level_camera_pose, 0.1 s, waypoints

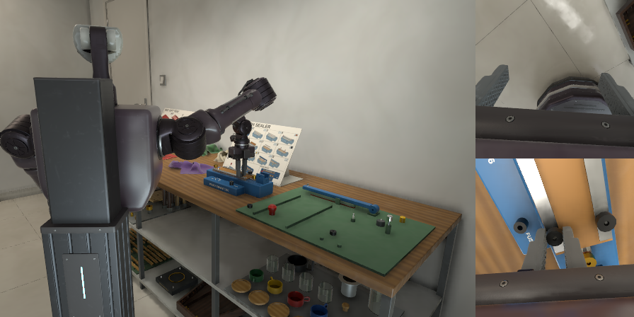R 22 393 1353, 0 100 0, 85 0 53, 19. L -580 589 1352, 0 100 0, 100 0 6, 110. Base. Camera 1237, 0 23 97, 100 -2 0
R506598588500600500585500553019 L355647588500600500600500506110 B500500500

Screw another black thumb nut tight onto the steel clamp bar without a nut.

R506598588500600500585500553026
